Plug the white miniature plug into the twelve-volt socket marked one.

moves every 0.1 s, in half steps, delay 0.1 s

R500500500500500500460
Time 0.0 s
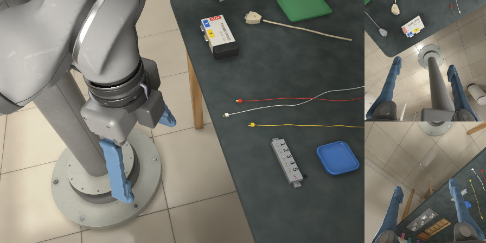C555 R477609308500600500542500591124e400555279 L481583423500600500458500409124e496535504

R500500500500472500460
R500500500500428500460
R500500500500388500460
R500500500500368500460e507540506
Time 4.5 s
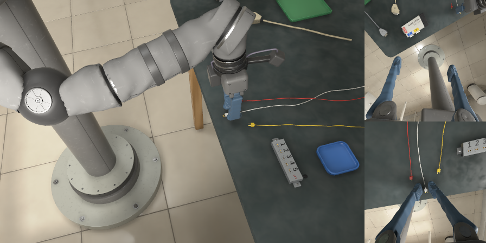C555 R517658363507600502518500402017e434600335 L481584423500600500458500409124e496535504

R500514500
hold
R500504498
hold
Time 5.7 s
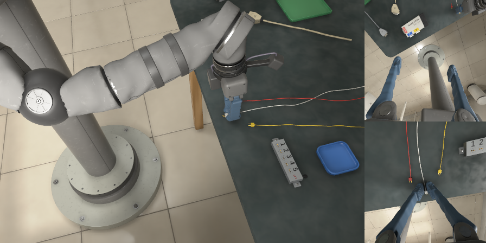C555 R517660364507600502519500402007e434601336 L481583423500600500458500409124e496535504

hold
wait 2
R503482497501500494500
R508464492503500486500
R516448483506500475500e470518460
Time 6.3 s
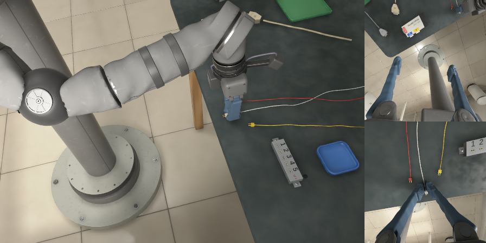C555 R518658363509600502519500402006e433601334 L481584423500600500458500409124e496535504

R522448476508498465500
R530452470510498457500
R535458463510498455500
R540464460511498453500
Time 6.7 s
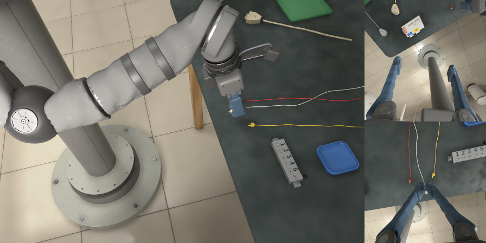C555 R521650359529596506519501402006e425606325 L481583423500600500458500409124e496535504

R542470459509498453500
R543476457509500451500
R541482458509500451500
R539486458511500451500
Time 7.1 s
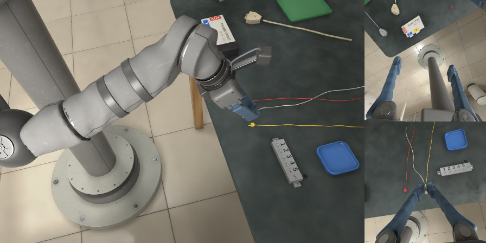C555 R529645352553584512520501402006e416611318 L481584423500600500458500409124e496535504

R538490462509498451500
R535494465509498451500
R532496468509498451500
R527500471509500453500e449516474
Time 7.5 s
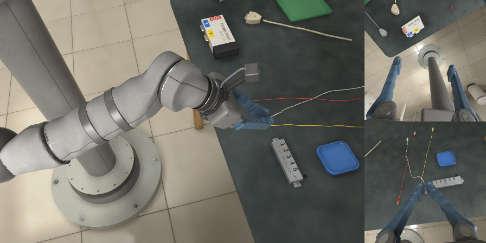C555 R535643346574565517521501402006e406616315 L481584423500600500458500409124e496535504

R524502475511500453500e455502465
R520506478511500451500e461496464
R514510483511498451500e469500474
R511510486509498451500e476506490
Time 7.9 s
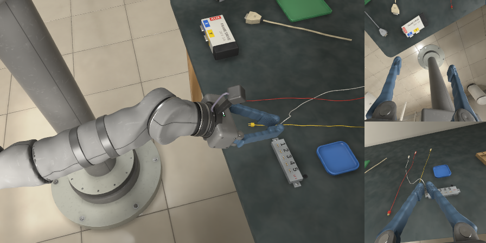C555 R539643342587545519521500402006e401616311 L481583423500600500458500409124e496535504

R507510489509498453500e482516508
R504510493509500453500e487530530
R501512494511500453500e493540550
R499512496510500455500e500542564
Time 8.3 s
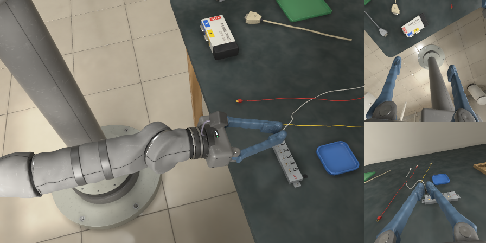C555 R541645339596515522522499403006e397620313 L481583423500600500458500409124e496535504

R496514499510500459500e507538567
R496520501507500469500e513530560
R496526501505500479500e517520549
R498520500
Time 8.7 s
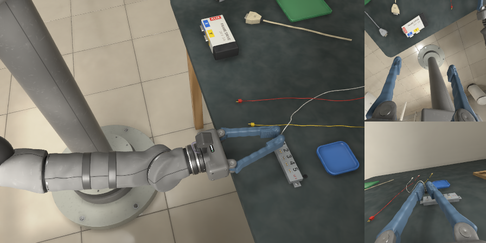C555 R540648339597492522522499403006e399625323 L481583423500600500458500409124e496535504

hold
hold
hold
R501500502
R503500503
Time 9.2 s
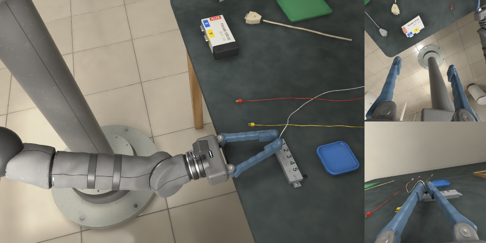C555 R540650339597489522522499403006e400626324 L481583423500600500458500409124e496535504

R503502503e502504511
R502504500e501506513
hold
hold
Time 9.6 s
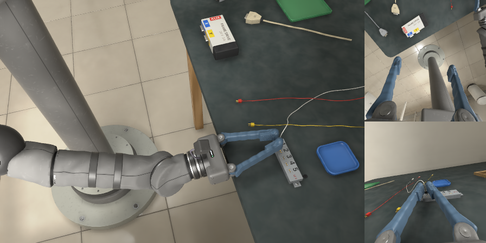C555 R540651339597489523523499403006e400626326 L481583423500600500458500409124e496535504

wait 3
R500502500
R500504500
R500506500e499506512
R500506500
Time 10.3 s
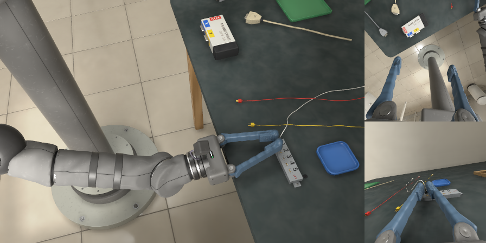C555 R540651339597489523523499403006e400626327 L481583423500600500458500409124e496535504

hold
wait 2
R500504500
R500506500
R500510500
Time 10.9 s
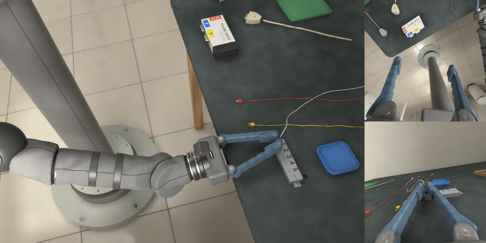C555 R540651339597489522523499403006e400627328 L481583423500600500458500409124e496535504

R500512500e503504513
R500516500
R500518500
hold
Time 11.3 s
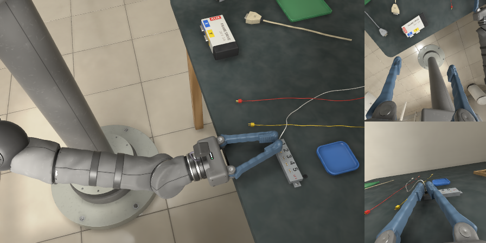C555 R540652339597488523523499403006e401627329 L481583423500600500458500409124e496535504

hold
R500506500
R500504500
hold
hold
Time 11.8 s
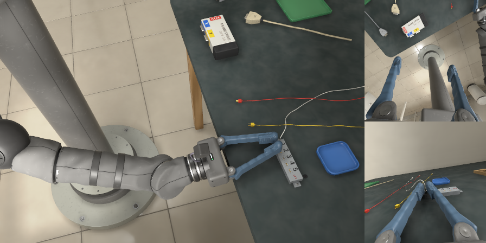C555 R540653339597489523523499403006e400627329 L481583423500600500458500409124e496535504

hold
R500502500500500500528
hold
hold
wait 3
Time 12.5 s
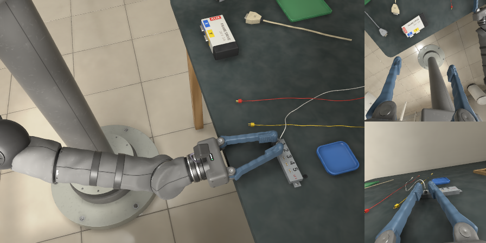C555 R540653339597489523523499403034e401627330 L481583423500600500458500409124e496535504

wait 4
R496498499
R486494497
R469482493
R445464487
